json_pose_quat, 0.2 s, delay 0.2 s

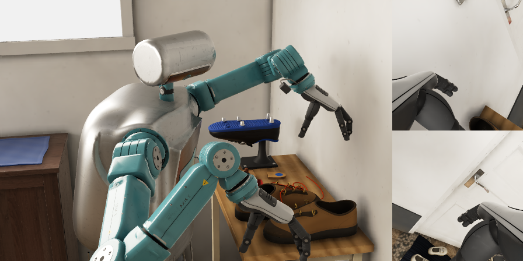R 413 -391 240, 0 0 -100, 100 0 0, 96, tips 15 -12 123, 21 106 124, 4 106 125. L 513 74 327, 0 0 -100, -100 0 0, 96, tips 15 12 123, 21 -106 124, 4 -106 125. Base. Camera 469 -1338 817, -20 92 -32, 98 21 -2
{"right": {"position": [0.413, -0.391, 0.240], "rotation": [0.000, 0.707, 0.707, 0.000], "gripper": 0.096, "thumb": [0.015, -0.012, 0.123], "index": [0.021, 0.106, 0.124], "middle": [0.004, 0.106, 0.125]}, "left": {"position": [0.513, 0.074, 0.327], "rotation": [0.000, -0.708, 0.707, 0.000], "gripper": 0.096, "thumb": [0.015, 0.012, 0.123], "index": [0.021, -0.106, 0.124], "middle": [0.004, -0.106, 0.125]}, "base": [0.000, 0.000, 0.000]}

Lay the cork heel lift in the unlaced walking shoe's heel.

{"right": {"position": [0.413, -0.390, 0.240]}, "left": {"gripper": 0.074, "index": [0.015, -0.106, 0.124], "middle": [0.006, -0.046, 0.089]}}
